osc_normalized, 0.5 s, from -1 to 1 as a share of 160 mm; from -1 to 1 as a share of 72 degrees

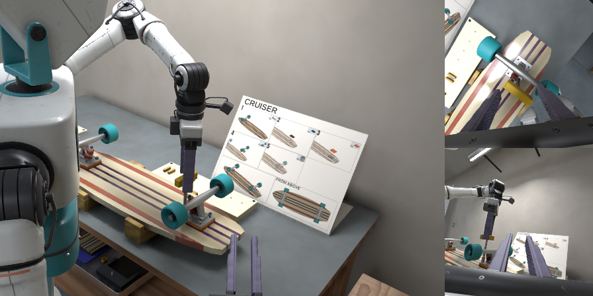R 449 -179 190, 28 88 37, 95 -30 0, 30. L 394 90 189, 0 0 -100, -16 -99 0, 81. Base. Camera 151 -827 748, 30 84 -44, 95 -30 8

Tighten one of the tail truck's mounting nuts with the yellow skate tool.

[0.000, 0.000, 0.000, 0.000, 0.000, 0.000, 0.54, 0.003, -0.001, 0.000, 0.000, 0.000, 0.117, 1.00, 0.000, 0.000, 0.000]
